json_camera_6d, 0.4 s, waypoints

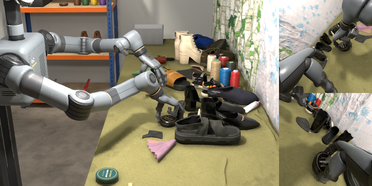R 130 113 1793, 2 93 36, 97 -10 20, 72, tips 17 3 123, 28 91 125, 6 91 125, -14 43 56. L 56 -52 1915, 1 93 37, -92 -14 37, 96, tips 17 13 122, 29 -106 123, 6 -107 125, -13 -40 66. Camera 1538, -2 -93 -37
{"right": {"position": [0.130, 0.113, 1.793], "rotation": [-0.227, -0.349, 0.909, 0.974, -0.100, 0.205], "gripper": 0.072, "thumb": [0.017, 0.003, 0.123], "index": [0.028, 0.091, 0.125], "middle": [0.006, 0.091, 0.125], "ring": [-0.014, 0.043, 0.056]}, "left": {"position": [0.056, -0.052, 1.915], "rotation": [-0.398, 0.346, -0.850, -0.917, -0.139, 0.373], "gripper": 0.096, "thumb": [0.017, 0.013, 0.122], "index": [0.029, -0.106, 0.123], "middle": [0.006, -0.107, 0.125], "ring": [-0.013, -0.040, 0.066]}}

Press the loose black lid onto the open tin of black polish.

{"right": {"position": [0.132, 0.116, 1.793], "rotation": [-0.226, -0.349, 0.910, 0.974, -0.098, 0.205], "gripper": 0.057, "thumb": [0.018, 0.022, 0.123], "index": [0.028, 0.083, 0.126], "middle": [0.005, 0.081, 0.123], "ring": [-0.013, 0.043, 0.056]}, "left": {"position": [0.057, -0.051, 1.915], "rotation": [-0.398, 0.345, -0.850, -0.917, -0.140, 0.373], "gripper": 0.096, "thumb": [0.017, 0.013, 0.122], "index": [0.029, -0.106, 0.123], "middle": [0.006, -0.107, 0.125], "ring": [-0.013, -0.040, 0.067]}}
